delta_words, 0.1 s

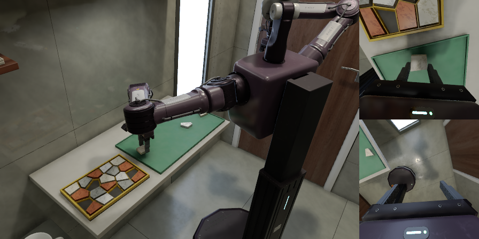R 489 595 1459, 0 100 0, 83 0 56, 110. L -132 854 1029, 0 100 1, -56 0 83, 45. Base. Camera 908, 2 56 83, 100 -3 0

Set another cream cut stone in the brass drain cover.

R right 0 tipaway 0 L left 10 up 8 near 23 ccw 10 close 8 B500500500
